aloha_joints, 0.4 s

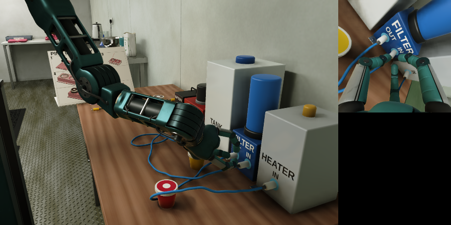R joints 56 33 55 47 -102 -10, 517 -323 85, 84 4 -54, 29 -88 38, 21, tips 0 -18 153, 16 9 152, -16 9 152. Torso joints 716. Base. Camera 121 -869 450, 34 87 -35, 93 -37 0
[0.982, 0.570, 0.963, 0.816, -1.788, -0.181, 0.14, 0.000, -0.018, 0.153, 0.016, 0.009, 0.152, -0.016, 0.009, 0.152, 0.716, 0.000, 0.000, 0.000]

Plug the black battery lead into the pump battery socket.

[0.923, 0.285, 1.567, 0.897, -1.800, 0.342, 0.14, 0.000, -0.019, 0.153, 0.016, 0.009, 0.152, -0.017, 0.009, 0.152, 0.716, 0.000, 0.000, 0.000]
